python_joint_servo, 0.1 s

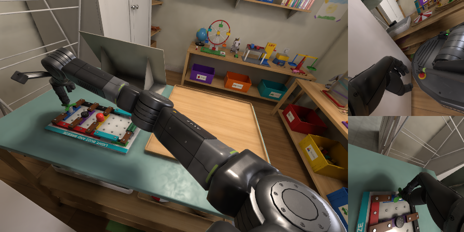R joints 91 10 -59 42 45 -67 28, 767 -120 838, 2 0 -100, 100 3 2, 0, tips 14 42 124, 22 47 125, 6 48 123, -10 42 59, -22 41 53. L joints -55 23 2 96 128 -27 -128, 22 256 439, 5 -17 -98, -84 53 -13, 31, tips 15 -23 124, 21 -70 126, 4 -70 125, -12 -71 122, -28 -73 109. Torso joints 160. Base. Head -45 34. Camera 150 -61 1245, 47 -59 -66, -69 -71 14
right.servo_j([1.592, 0.169, -1.036, 0.741, 0.782, -1.166, 0.482])
right.gripper.move(0.000)
right.move_thumb(0.014, 0.042, 0.124)
right.move_index(0.022, 0.047, 0.125)
right.move_middle(0.006, 0.048, 0.123)
right.move_ring(-0.010, 0.042, 0.059)
right.move_little(-0.022, 0.041, 0.053)
left.servo_j([-0.954, 0.404, 0.027, 1.675, 2.230, -0.467, -2.226])
left.gripper.move(0.031)
left.move_thumb(0.015, -0.023, 0.124)
left.move_index(0.021, -0.070, 0.126)
left.move_middle(0.004, -0.070, 0.125)
left.move_ring(-0.012, -0.071, 0.122)
left.move_little(-0.028, -0.073, 0.109)
torso.move(0.160)
base.move(0.000, 0.000, 0.000)
head.move(-0.785, 0.594)

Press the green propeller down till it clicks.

right.servo_j([1.573, 0.161, -1.041, 0.720, 0.782, -1.150, 0.478])
right.gripper.move(0.001)
right.move_thumb(0.018, 0.062, 0.116)
right.move_index(0.020, 0.039, 0.121)
right.move_middle(0.005, 0.041, 0.120)
right.move_ring(-0.010, 0.043, 0.057)
right.move_little(-0.021, 0.042, 0.052)
left.servo_j([-0.956, 0.410, 0.025, 1.685, 2.229, -0.459, -2.218])
torso.move(0.158)
